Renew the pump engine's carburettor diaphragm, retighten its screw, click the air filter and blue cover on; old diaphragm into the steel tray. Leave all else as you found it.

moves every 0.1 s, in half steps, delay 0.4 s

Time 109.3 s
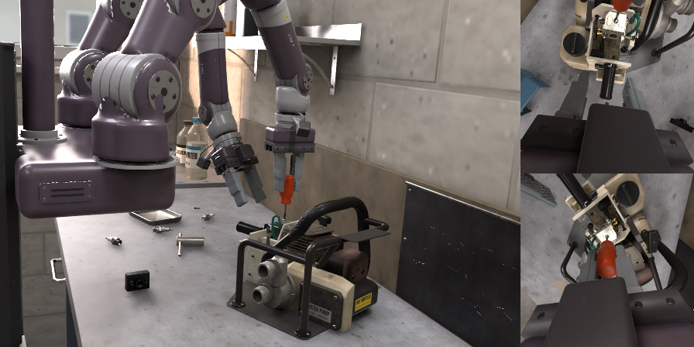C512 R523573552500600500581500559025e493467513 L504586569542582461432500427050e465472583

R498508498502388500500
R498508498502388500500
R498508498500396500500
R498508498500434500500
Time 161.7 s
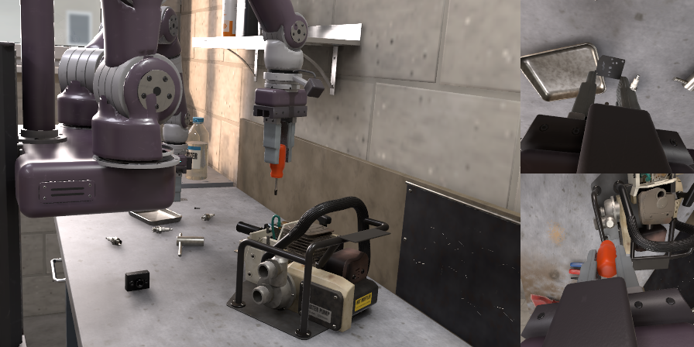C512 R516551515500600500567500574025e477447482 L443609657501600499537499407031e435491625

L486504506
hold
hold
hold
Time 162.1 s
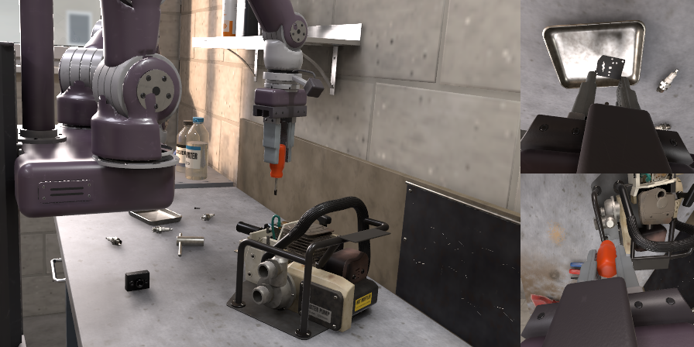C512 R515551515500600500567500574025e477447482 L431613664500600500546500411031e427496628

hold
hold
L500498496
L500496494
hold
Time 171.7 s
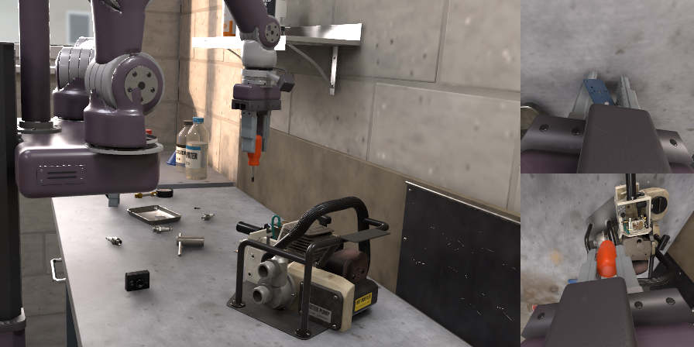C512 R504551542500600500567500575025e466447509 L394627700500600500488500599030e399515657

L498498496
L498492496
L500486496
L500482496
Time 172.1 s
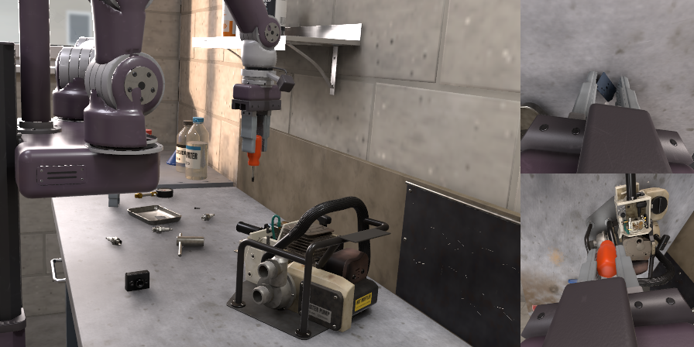C512 R504551542500600500567500575025e466447509 L394627700500600500488500599030e399515657

L500484496
L500488498
hold
hold
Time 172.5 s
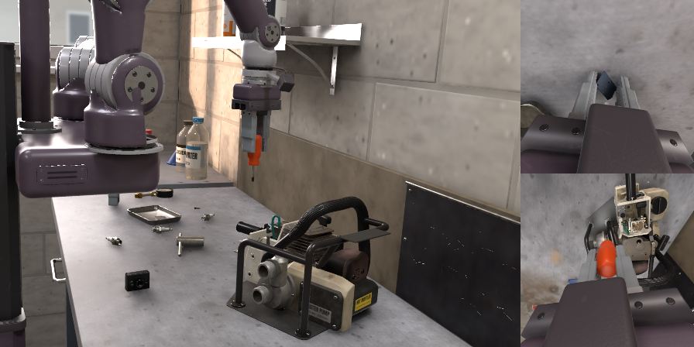C512 R504551542500600500567500575025e466447509 L394626700500600500488500599030e399513657

hold
hold
hold
hold
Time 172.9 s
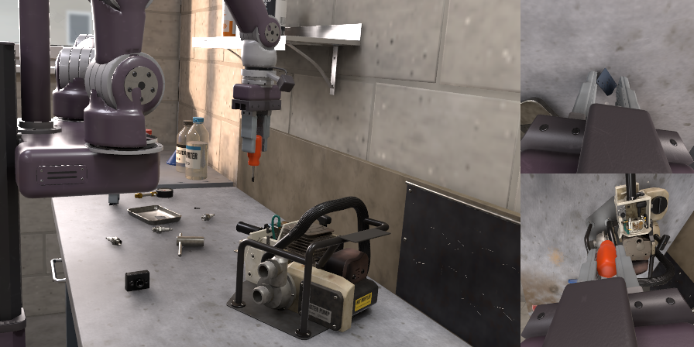C512 R504551542500600500567500575025e466447509 L394624700500600500488500599030e399512657

hold
L500498496
L500498494
L500500494
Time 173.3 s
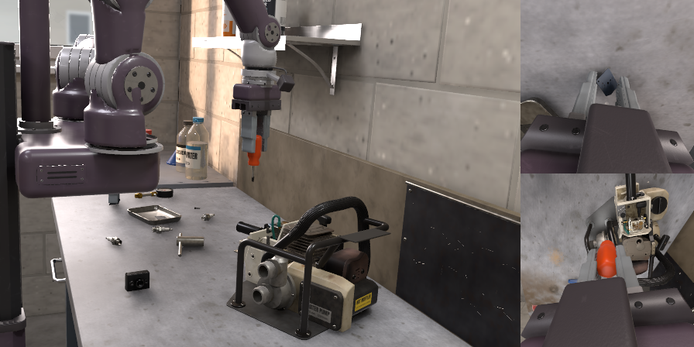C512 R504551542500600500567500575025e466447509 L394624700500600500488500599030e399512657

L500500494
L500500494
L500498494
L500498494
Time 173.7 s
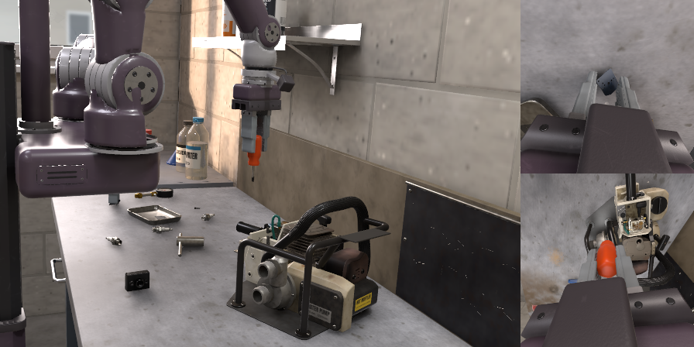C512 R504551542500600500567500575025e466447509 L395625699500600499488501599030e399512657

L500500494
L500500494
L500500492
hold
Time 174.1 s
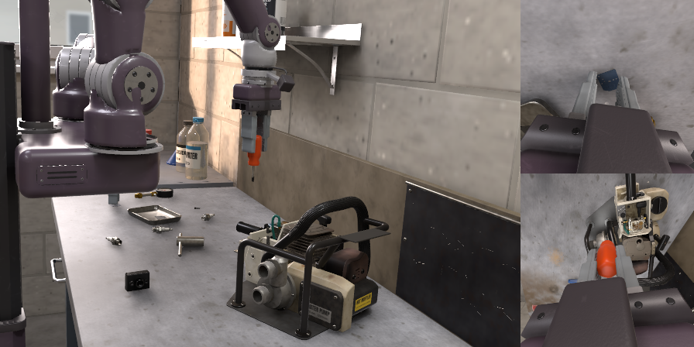C512 R504551542500600500567500575025e466447509 L395625699500600500488500599030e399512657

L500496494
L500496492
L500496492
hold
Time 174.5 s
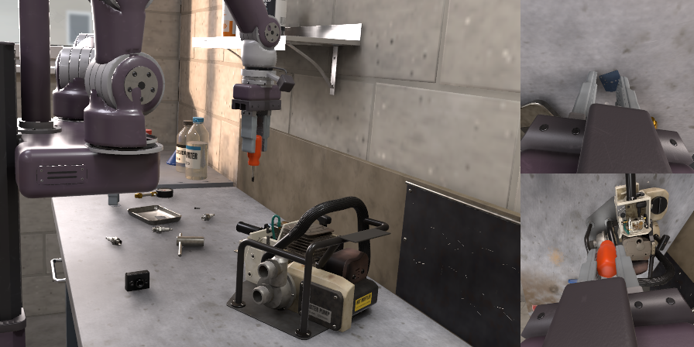C512 R504551542500600500567500575025e466447509 L395625698500600500488500599030e399511657

hold
hold
L498496498500508500506
L498496498500522500500
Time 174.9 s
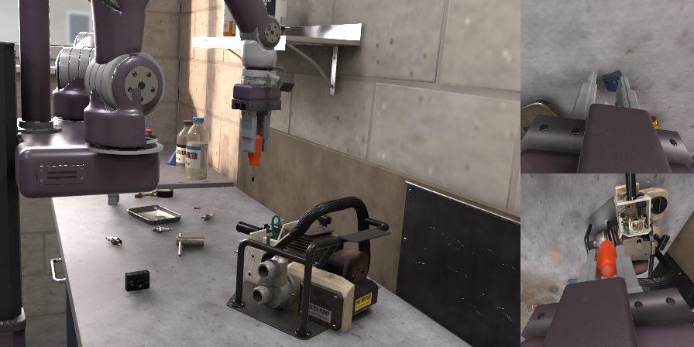C512 R504551542500600500567500575025e466447509 L395625697500600500488500599030e399511657

L498494498500540498500
L498492500500558498500
L498492502502576500500
L498492504502586500500
L498490504500590500500
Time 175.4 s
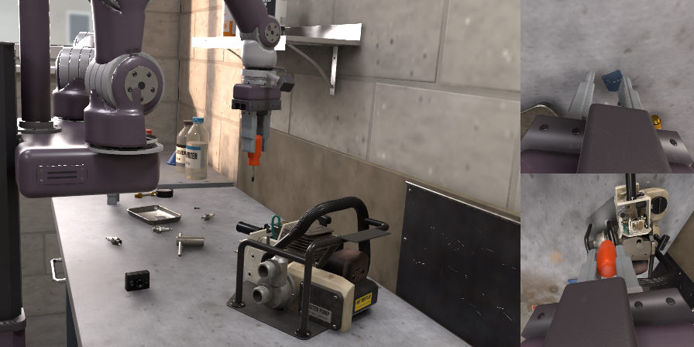C512 R504551542500600500567500575025e466447509 L395625697500600499500501600036e399510657

L498490504500590500500
L498490504500592498500
L498490502500592498500
L498490502500592500500
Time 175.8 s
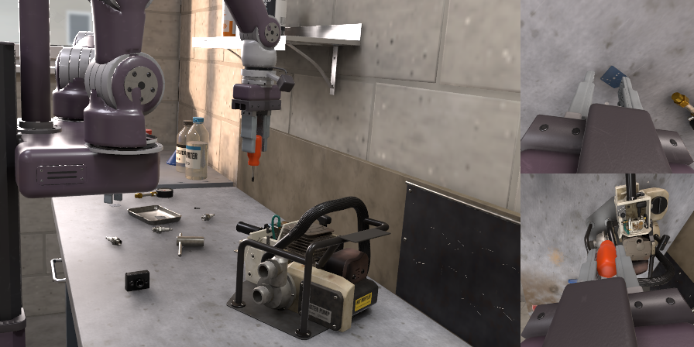C512 R504551542500600500567500575025e466447509 L394624698500600500556500583036e399510657

L496490502500592500500
L496490502500590500500
L498490502500590500500
L498490502500590500500
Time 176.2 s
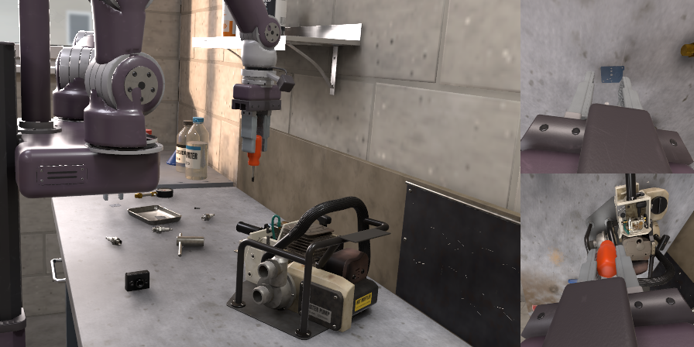C512 R504551542500600500567500575025e466447509 L394622699500600500596500528036e398509657

L498490504500592498500
L498490504500592498500
L496492504502590500500
L496492502502590500500
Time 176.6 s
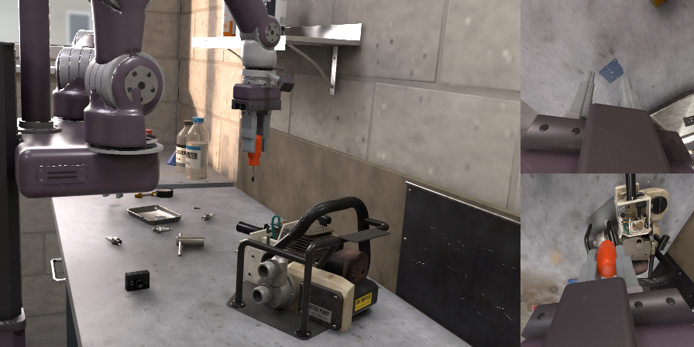C512 R504551542500600500567500575025e466447509 L393620700500600500592500460036e398508656

L498494502500592500500
L498496504500592500500
L498500504500590500500
L498502504500590500500
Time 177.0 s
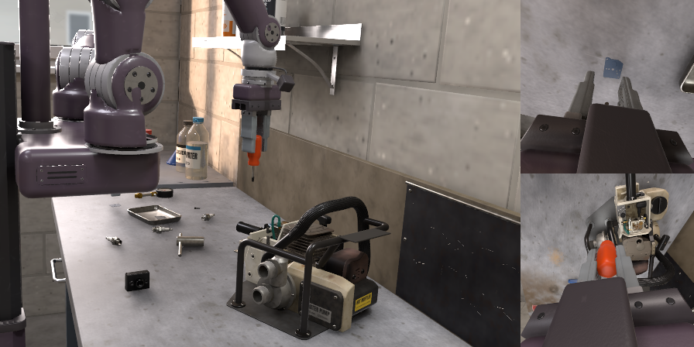C512 R504551542500600500567500575025e466447509 L393619701500600500544500410036e398508656

L498504502500590498500
L498504502500580498500
L498502502502568500500
L498502500502548500500
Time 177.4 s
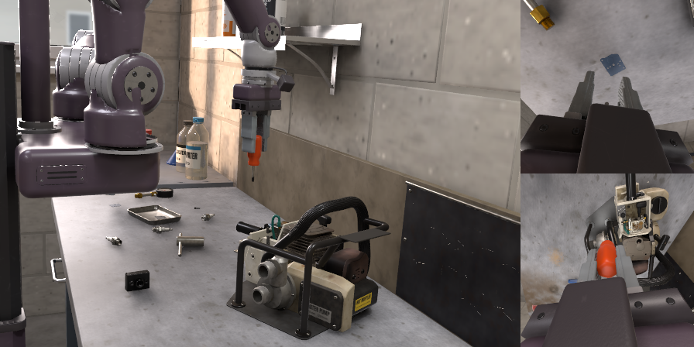C512 R504551542500600500567500575025e466447509 L392619703500600500477500403036e398509657

L498500498500530500500
L498498498500514500500
hold
L500498498
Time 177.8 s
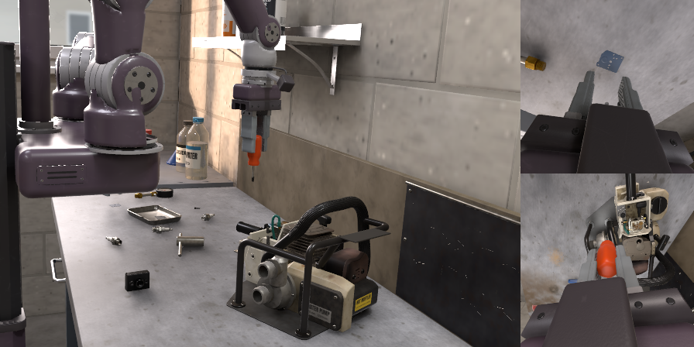C512 R504551542500600500567500575025e466447509 L392620704500600500428500431036e398511657

hold
L500500498
L500504500
L500510500
L500518500
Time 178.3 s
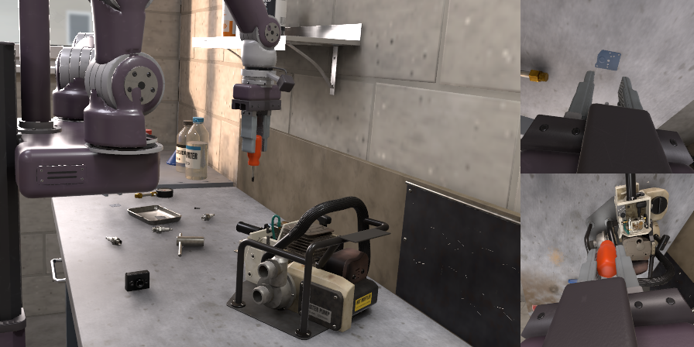C512 R504551542500600500567500575025e466447509 L392620704500600500422500438036e398511657

L500524500
L500522498
L500516498
L498510498
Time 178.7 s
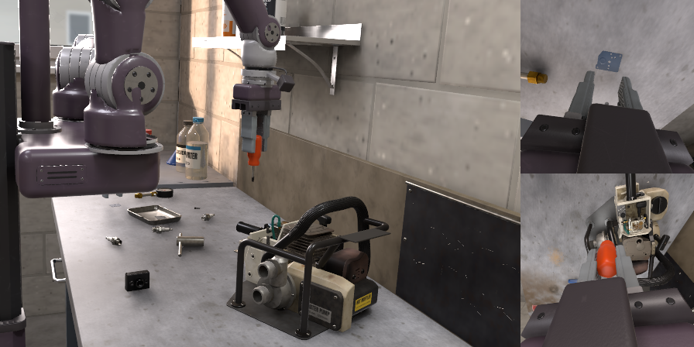C512 R504551542500600500567500575025e466447509 L392623704500600500422500438036e398514657

L498508498
hold
L500502498
hold
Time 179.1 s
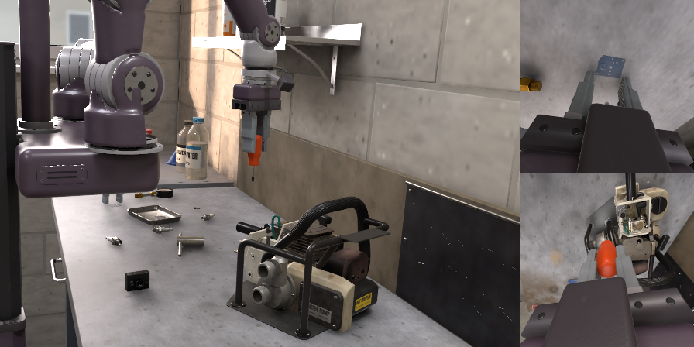C512 R504551542500600500567500575025e466447509 L392627704500600500422500438036e398519657

hold
hold
L500502498500500500494
hold
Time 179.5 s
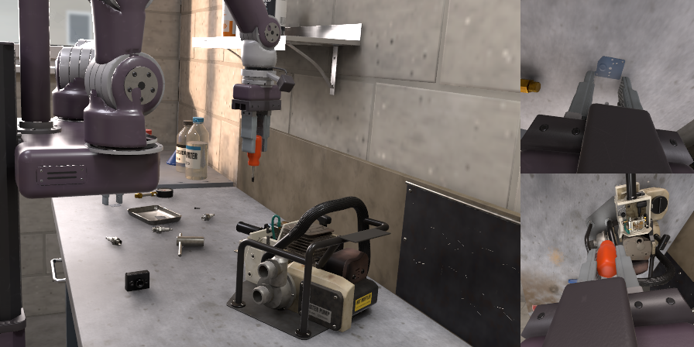C512 R504551541500600500567500575025e466447509 L392627704500600500422500438036e398519657

hold
hold
hold
hold
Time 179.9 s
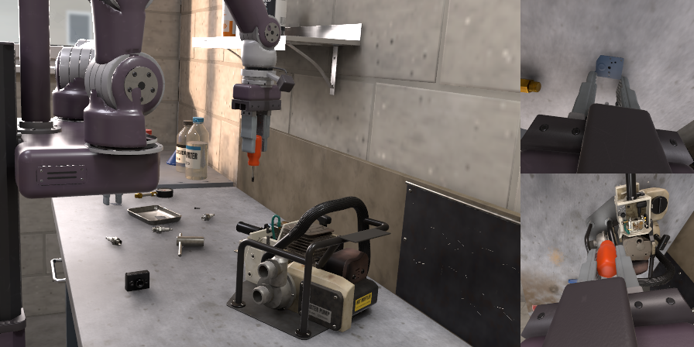C512 R504551542500600500567500575025e466447509 L392627704500600500422500438031e398519657

hold
L500498496
L500492496
L500486498
L500482498
L500484496
L500488496
hold
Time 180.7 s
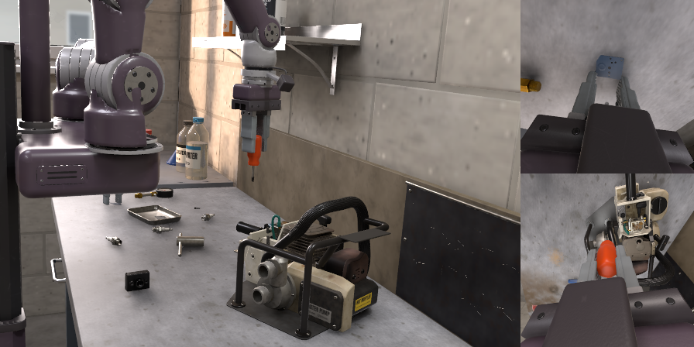C512 R504551542500600500567500575025e466447509 L392626705500600500422500438031e398518657

hold
hold
L498494498
L500490498
